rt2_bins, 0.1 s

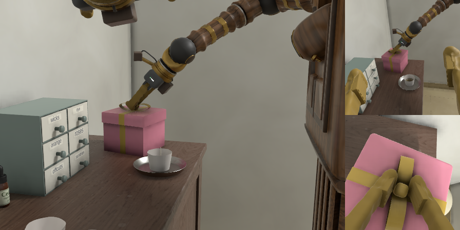R 577 -392 135, 69 -4 -73, -7 -100 -1, 16. L 404 128 372, 20 -98 -6, -96 -20 20, 100. Camera 230 610 318, 22 -95 -20, -97 -23 1

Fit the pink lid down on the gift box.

0 128 128 126 128 128 128 234 128 128 128 128 128 128 0
